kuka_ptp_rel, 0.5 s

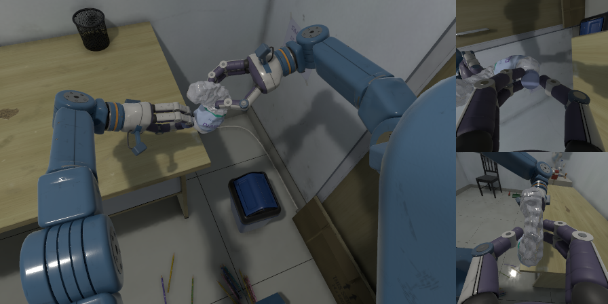R joints 129 10 55 64 -90 -28, 668 -93 995, 0 95 -32, 99 5 15, 29, tips 0 -23 145, 12 23 146, -12 23 146. L joints 121 -3 50 67 -81 -125, 681 -18 913, -4 -90 -44, 30 41 -86, 21, tips 0 19 144, 12 -19 146, -12 -20 145. Torso joints 509. Camera 249 102 1500, 46 -27 -85, -38 -92 9

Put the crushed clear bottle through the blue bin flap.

R: PTP_REL {A1 10.73, A2 1.53, A3 20.46, A4 2.24, A5 12.71, A6 -16.83}
R: GRIP(13.7)
L: PTP_REL {A1 -0.14, A2 0.07, A3 -0.17, A4 0.04, A5 -0.50, A6 56.47}
L: GRIP(5.8)
L: SET_thumb({thumb_x 0.0, thumb_y -3.2, thumb_z -2.4})
L: SET_index({index_x 0.0, index_y 2.1, index_z -1.7})
L: SET_middle({middle_x 0.0, middle_y 2.1, middle_z -0.9})
